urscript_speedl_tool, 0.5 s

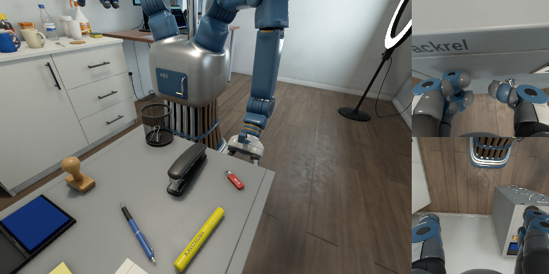R -350 1 726, 0 100 0, 88 0 -48, 115, tips 0 -72 116, 15 70 117, -15 70 117. L 105 409 395, -34 70 -62, -88 0 48, 20, tips 0 22 108, 17 -21 110, -15 -20 110. Camera 569, 2 58 81, 100 -3 0

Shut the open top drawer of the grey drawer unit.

speedl(in_tool([0.000, 0.000, 0.000, 0.00, 0.00, 0.00]), a=5) # right
rq_move(0) # right
set_thumb([0.000, 0.000, 0.000]) # right
set_index([0.000, 0.000, 0.000]) # right
set_middle([0.000, 0.000, 0.000]) # right
speedl(in_tool([0.000, 0.000, 0.000, 0.00, 0.00, 0.00]), a=5) # left
rq_move(210) # left
set_thumb([0.000, 0.000, 0.000]) # left
set_index([-0.002, 0.002, -0.001]) # left
set_middle([0.000, 0.000, 0.000]) # left
